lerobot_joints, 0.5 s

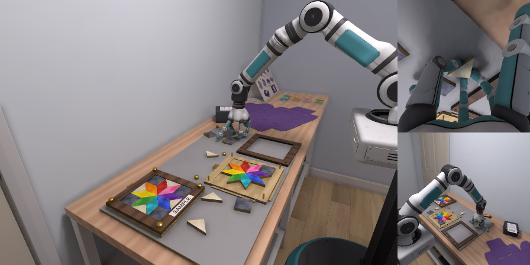R joints 12 46 92 0 41 -170, 628 -119 27, 0 0 -100, -93 38 0, 28, tips 0 -22 147, 112 -36 130, 13 18 147, -13 17 146, -109 -35 133. Torso joints 693. Base. Camera 296 937 520, 43 -81 -40, -89 -46 -3
{"j1.pos": 12.0, "j2.pos": 46.2, "j3.pos": 92.3, "j4.pos": 0.2, "j5.pos": 41.3, "j6.pos": -170.1, "grip.pos": 18, "thumb_x.pos": 0.0, "thumb_y.pos": -22.0, "thumb_z.pos": 146.5, "index_x.pos": 111.5, "index_y.pos": -36.1, "index_z.pos": 130.5, "middle_x.pos": 13.0, "middle_y.pos": 18.2, "middle_z.pos": 146.9, "ring_x.pos": -12.8, "ring_y.pos": 17.4, "ring_z.pos": 146.5, "little_x.pos": -108.8, "little_y.pos": -35.4, "little_z.pos": 132.9, "t1.pos": 693.5, "forward.pos": 0.0, "left.pos": 0.0, "turn_left.pos": 0.0}

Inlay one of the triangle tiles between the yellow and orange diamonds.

{"j1.pos": 10.7, "j2.pos": 41.3, "j3.pos": 93.9, "j4.pos": 0.2, "j5.pos": 44.7, "j6.pos": -169.8, "grip.pos": 16, "thumb_x.pos": 0.0, "thumb_y.pos": -20.8, "thumb_z.pos": 145.5, "index_x.pos": 111.3, "index_y.pos": -35.6, "index_z.pos": 130.6, "middle_x.pos": 12.4, "middle_y.pos": 16.8, "middle_z.pos": 146.0, "ring_x.pos": -12.6, "ring_y.pos": 17.5, "ring_z.pos": 145.9, "little_x.pos": -110.0, "little_y.pos": -35.6, "little_z.pos": 131.6, "t1.pos": 693.5, "forward.pos": 0.0, "left.pos": 0.0, "turn_left.pos": 0.0}
